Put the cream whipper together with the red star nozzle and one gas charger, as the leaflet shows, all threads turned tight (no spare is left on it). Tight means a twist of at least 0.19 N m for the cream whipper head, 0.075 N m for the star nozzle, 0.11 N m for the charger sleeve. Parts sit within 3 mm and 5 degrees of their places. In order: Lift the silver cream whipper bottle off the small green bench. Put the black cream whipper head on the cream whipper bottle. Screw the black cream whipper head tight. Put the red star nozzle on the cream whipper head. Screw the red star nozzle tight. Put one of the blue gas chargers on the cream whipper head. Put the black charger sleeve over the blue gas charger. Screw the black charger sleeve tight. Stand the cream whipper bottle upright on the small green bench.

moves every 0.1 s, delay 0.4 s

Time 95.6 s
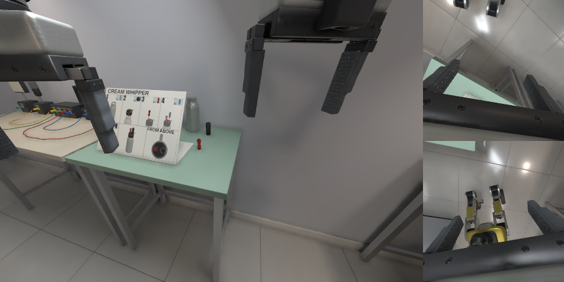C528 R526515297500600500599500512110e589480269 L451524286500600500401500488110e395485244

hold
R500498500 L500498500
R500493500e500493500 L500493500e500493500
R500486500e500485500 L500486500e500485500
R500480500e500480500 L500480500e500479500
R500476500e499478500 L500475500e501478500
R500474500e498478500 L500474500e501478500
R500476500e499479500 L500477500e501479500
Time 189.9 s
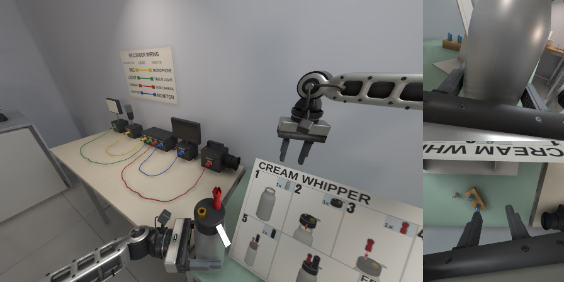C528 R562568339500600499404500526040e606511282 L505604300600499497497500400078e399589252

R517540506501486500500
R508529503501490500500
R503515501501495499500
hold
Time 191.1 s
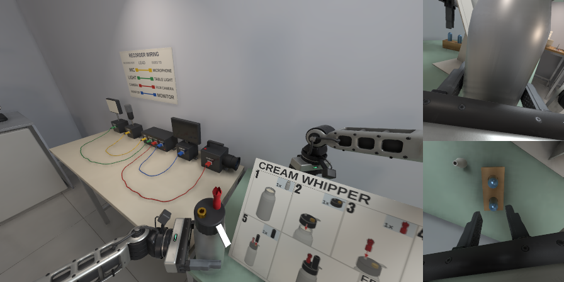C528 R582604347500600500401500484040e610528284 L505605300600499497497500400078e400589252

R500502500
hold
hold
R500498500
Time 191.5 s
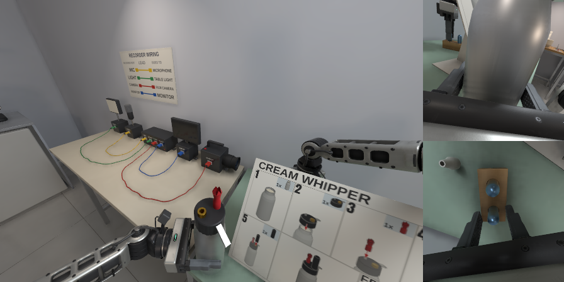C528 R582614347500600500401500484040e609531286 L505604300600499497497500400078e399589252

R500484500
R499466500
R492452500500502501500
R484445500500505500500
R476442499500506500500e494476501
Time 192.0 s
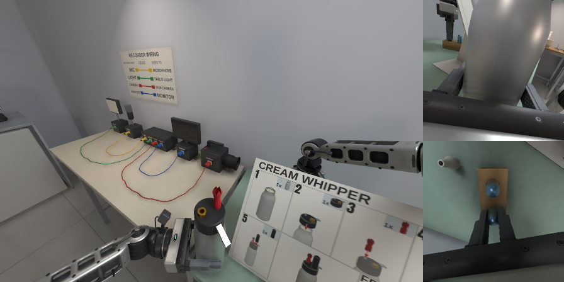C528 R582614347500600500401500484016e609531286 L505604300600499497497500400078e400589252

R470443497499506500500
R466446495499505500500
R463448494500505500500
R460450493500505500500
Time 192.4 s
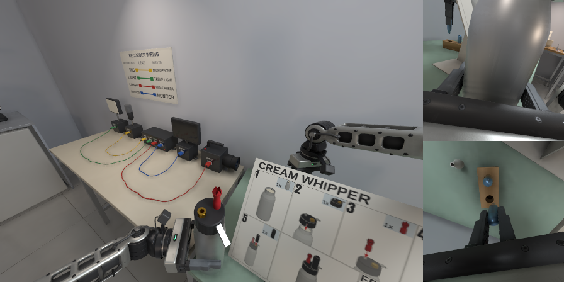C528 R579596347500600501401500487016e610526283 L505604300600499497497500400078e400589252

R457453492499505500500
R455456490499505500500
R453458488500504500500e474473507
R451460485500504500500
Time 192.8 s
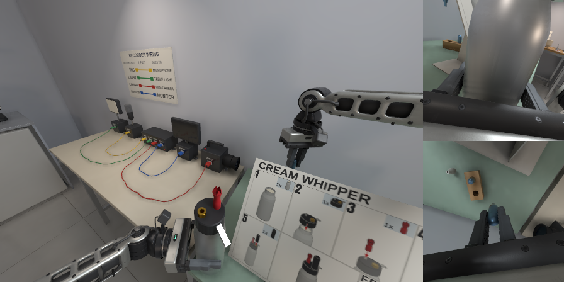C528 R565572345500600500400500496016e605515285 L505604300600499497497500400078e400589252

R450463483500505500500
R448468481500505501500
R447472478500505501500
R446477474500506500500
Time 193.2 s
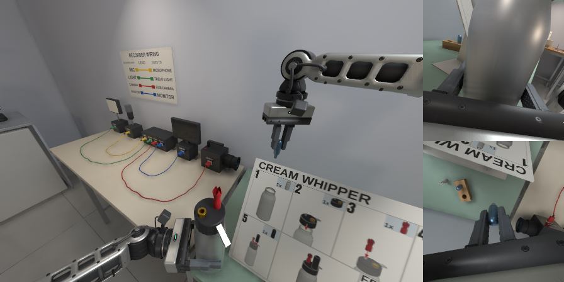C528 R546553340500600500400500503016e595505288 L505604300600499497497500400078e400589252

R446483471500506500500e464480499
R447491467500506501500e466481497
R451500462499507501500
R459513457499508500500
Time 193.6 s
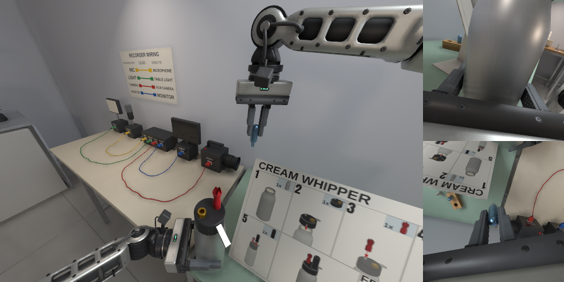C528 R524539332500600500401500510016e582496291 L505605300600499497497500400078e400589252

R468524455500508500500
R482535459500508501500
R494541466500508501500
R502538478499507501500
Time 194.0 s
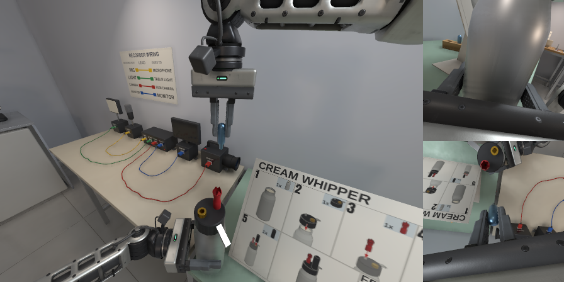C528 R501535318500600500402500520016e567488290 L505605300600499497497500400078e400589252

R503529489499504500500
R502516496500502500500
hold
R500500500
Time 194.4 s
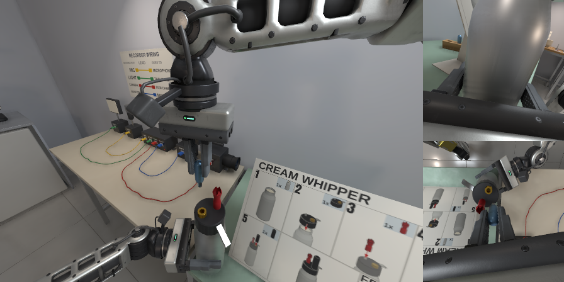C528 R492548301500600500405500531016e563486289 L505605300600499497497500400078e400589252

hold
hold
hold
R501504501
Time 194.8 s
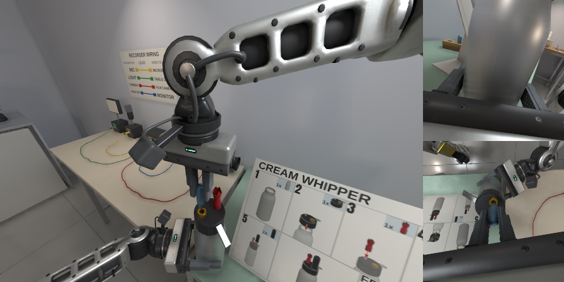C528 R493556297500600500406500535016e564487290 L505605300600499497497500400078e400589252

R501508501
R501509500
R500509500
R500509500
R500509501
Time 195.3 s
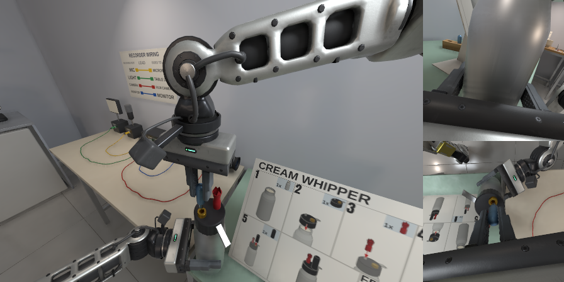C528 R493557298500600500406500535016e564487290 L505605300600499497497500400078e400589252

hold
R500502500
hold
hold
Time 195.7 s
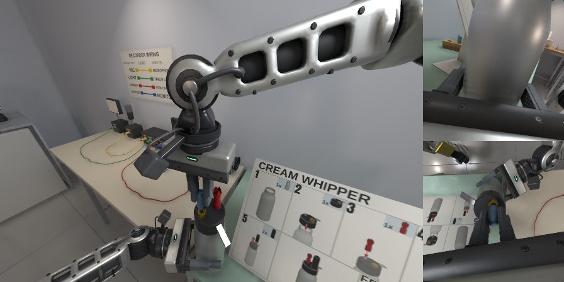C528 R493561298500600500406500535016e563489292 L505605300600499497497500400078e400589252

R500500501500500500516
hold
hold
hold
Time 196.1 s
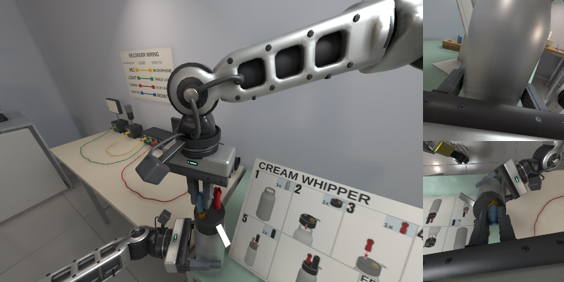C528 R493562298500600500406500535016e563489292 L505605300600499497497500400078e400589252

R500497499e500496497
R500484500e502493493
R503469501
R514463508500503500500
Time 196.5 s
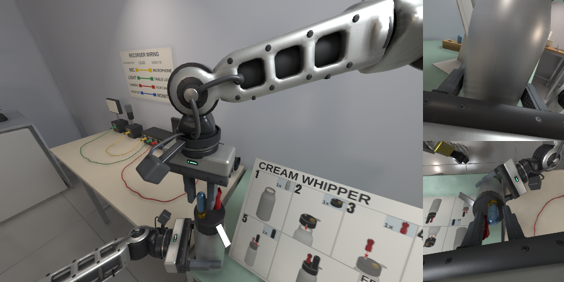C528 R493562298500600500406500535032e563489292 L505605300600499497497500400078e400589252

R528465517500506500523
R542474524500507500500
R552484527500506500500
R557492528500506500500
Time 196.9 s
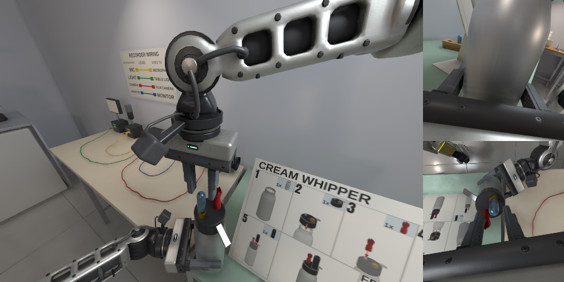C528 R494553298500600500407500535032e564487289 L505604300600499497497500400078e400589252

R559498526500506499500e542514487
R561504523500505499500e540517486
R561508520500505499500e540520485
R561513517500505499500e538523484
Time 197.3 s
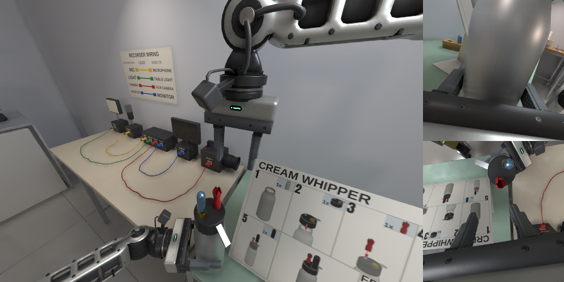C528 R513543309499600500410499544055e579488285 L505604300600499497497500400078e399589252

R561516514500505499500e536525482
R561518511500505499500e534528480
R561520509500505500500e531529479
R561522506500505499500
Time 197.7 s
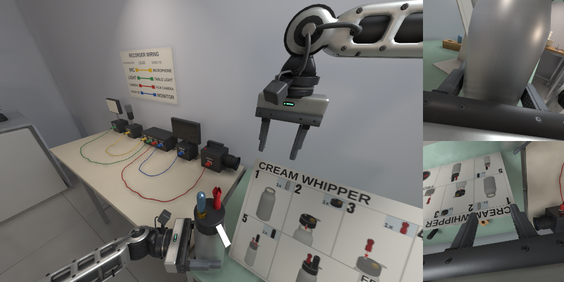C528 R539545318499600500414500551055e597495280 L505605300600499497497500400078e399590251

R560523503501505499500
R560525500501505499500
R559526498500504499500
R559527496500504499500
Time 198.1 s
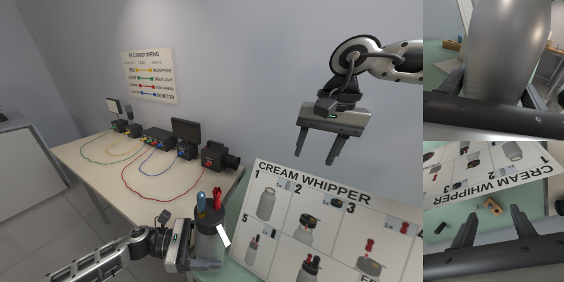C528 R565553323499600499418500558055e612507271 L505605300600499497497500400078e399589252

R558528495500505499500
R558528493500505499500
R558528491500505499500
R557528489500505499500
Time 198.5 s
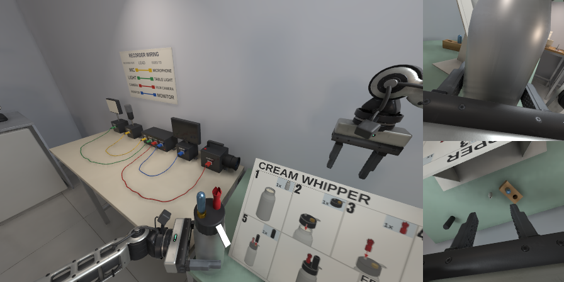C528 R590564323499600500422500563055e622521261 L505605300600499498498500400078e399589252

R556529487500504499500
R556530486501504499500
R555530485501505499500
R551531485500505499500
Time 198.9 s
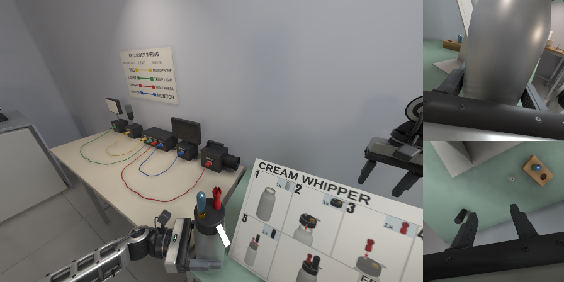C528 R615576319499600500427500568055e626535251 L505605300600499498498500400078e399589251

R545531486500505499500
R532528490500505499500
R518523495501504499500
R507514498
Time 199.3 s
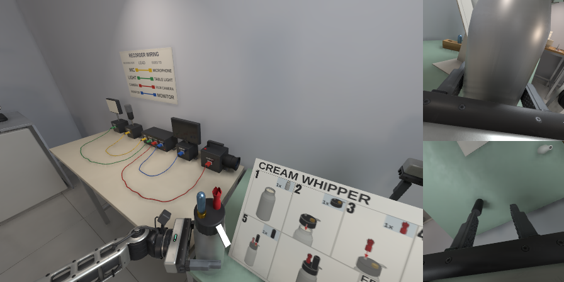C528 R638588313499600500432500573055e627543243 L505605300600499498498500400078e399589252

hold
hold
hold
hold
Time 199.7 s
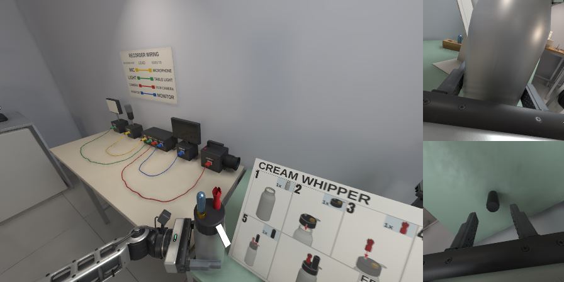C528 R649600309500600500437500577055e628544240 L505605300600499497497500400078e400589252

R501512501e501494502
R501523501e501492504
R501524501e500495504
R500517501e501495504
R500511500e500497503
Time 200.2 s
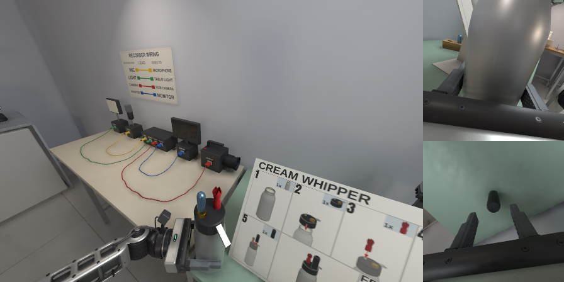C528 R650600309500600500437500577055e628545240 L505605300600499497497500400078e400589252

R500506499500500500460
R500502501500500500460
R500501500500500500460
R500500500500500500490
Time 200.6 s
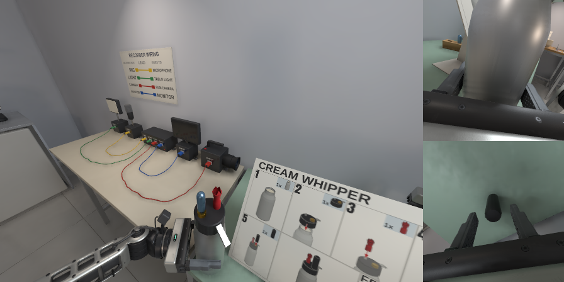C528 R650609309500600500437500577055e628542242 L505604300600499497497500400078e400589252

R500498499500499500490
R499488500500496500490
R497477501500490500500
R487471504500476500500
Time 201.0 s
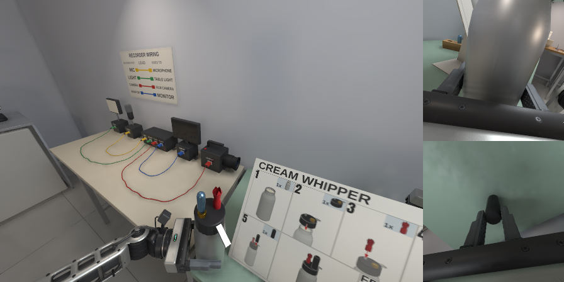C528 R650610309500600500437500577026e628541242 L505604300600499497497500400078e400589252

R476470506500462500500
R464468510500454500500
R456467512499452500500
R451466514499453500500
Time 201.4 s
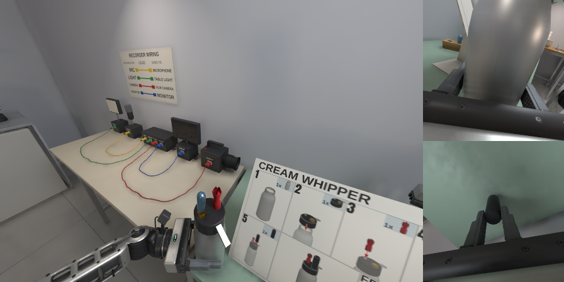C528 R649604309500600500428500570026e628542241 L505604300600499497497500400078e400589252

R450467515500455501500
R450467515500457501500
R450467515499457501500
R449467514499457500500
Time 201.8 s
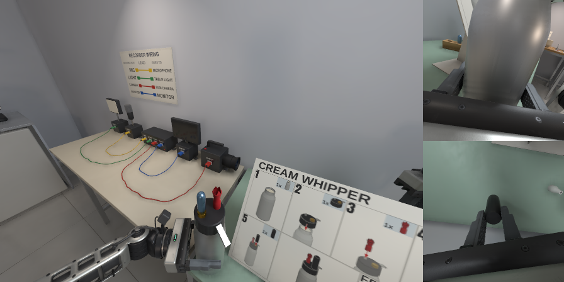C528 R633590314501600500400501510026e628541241 L505604300600499497497500400078e400589252

R449468514500456500500e492482528
R449468513500456501500e490477528
R449468512500455501500
R449467511500455500500
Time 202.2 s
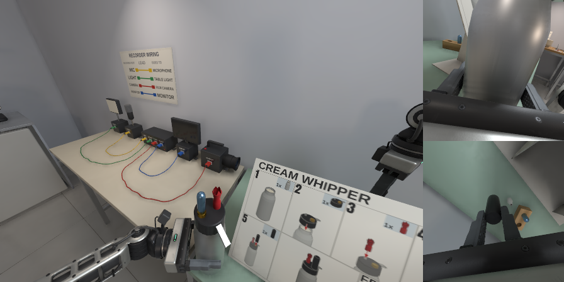C528 R611576320500600500415500448026e627536250 L505604300600499497497500400078e400589252

R449468510500454500500
R448468509500453501500
R448469507500452501500
R448470504500451500500e474476527
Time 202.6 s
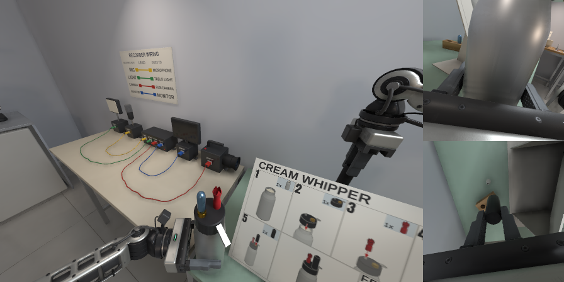C528 R589562325500600500465500406026e623527262 L505604300600499497497500400078e400589252

R447471501500450500500e471475525
R447472498500450500500e469476523
R448474495500450500500e468474518
R448476491500450501500e468474514
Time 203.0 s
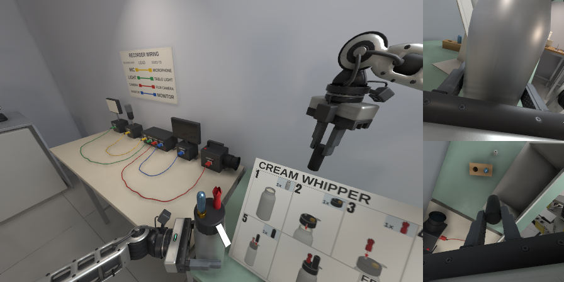C528 R567548328500600500534500406026e614517275 L505604300600499497497500400078e400589252

R447479487500450501500e467475511
R446482482500450500500e467480511
R446485478500451500500e466486513
R447490473500452500500e466490513
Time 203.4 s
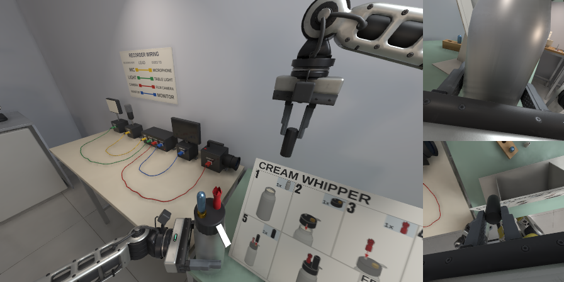C528 R545536327501600500589500454026e600506285 L505604300600499497497500400078e400589252

R448495469499452501500e466493512
R450500466499452500500
R452506465500453500500
R459512467500455501500
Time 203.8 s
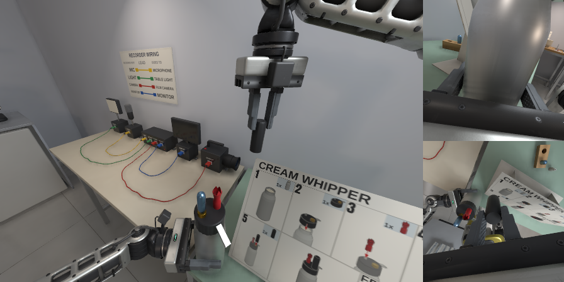C528 R521529319500600500597500525026e586497290 L505604300600499497497500400078e400589252

R468516472499458501500e476506510
R481516483499468500500
R492514492500479500500
R498509498500490501500
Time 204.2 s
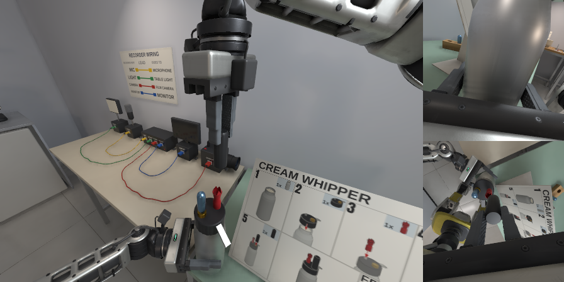C528 R500530304501600500558499582026e571496295 L505604300600499497497500400078e400589252

R500503500500497501500
hold
hold
R501505500
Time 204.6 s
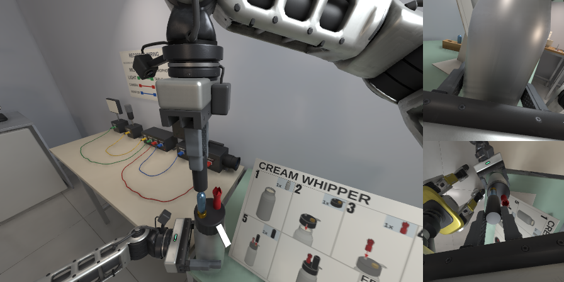C528 R493537298500600500519500598026e563499299 L505605300600499497497500400078e400589252

R501511499
R500514499
R500515500
R500520501
R500524500
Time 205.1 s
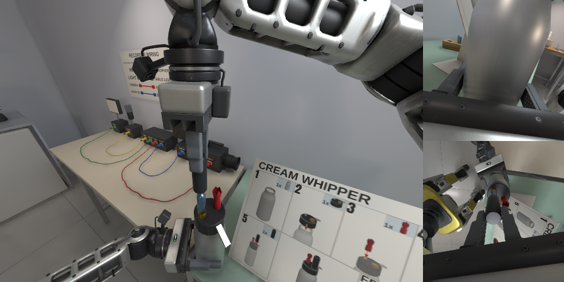C528 R493538298500600500518500598026e564500300 L505605300600499497497500400078e400589252

R500523500
R500521500e502506502
R501517500
R500512500500503500500
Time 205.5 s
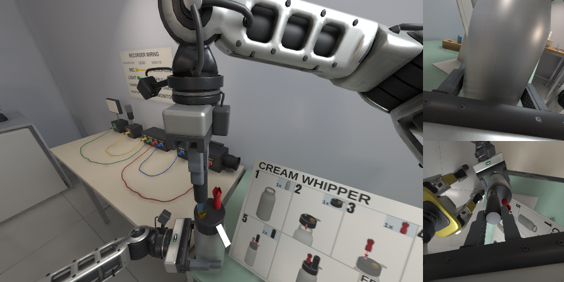C528 R493545297500600500518500598026e564503301 L505605300600499497497500400078e400589252

R500507500500518500500
R500503500500535500500
R500503500500548500500e501488494
R500503500500554500500
